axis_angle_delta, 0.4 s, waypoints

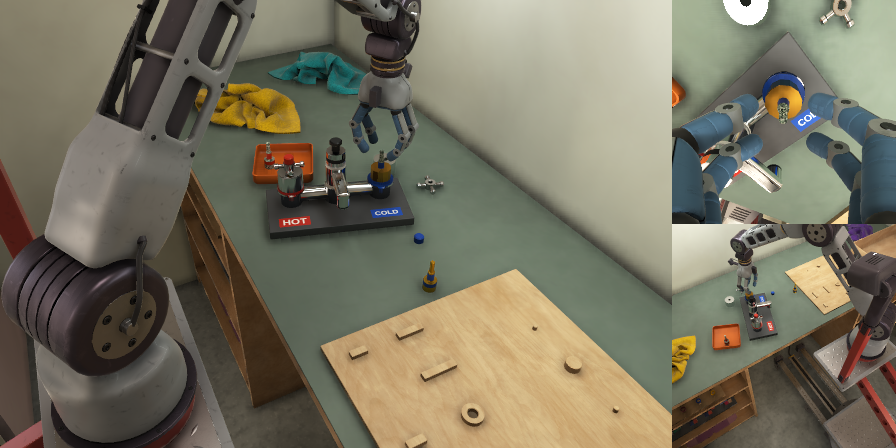R 830 295 134, -1 0 -100, 55 -83 -1, 38, tips 19 -27 146, 18 27 147, -18 27 147, -18 -27 146. Base. Camera 347 -484 690, 34 69 -64, 90 -44 -1

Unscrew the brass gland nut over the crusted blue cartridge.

position: 0.0 0.1 -3.8; rotation: -0.34 0.08 0.94 0.2; thumb: 0.0 0.0 0.0; index: 0.0 -0.1 0.0; middle: 0.0 -0.1 0.0; ring: 0.0 0.0 0.0
base: 0.0 0.0 0.0
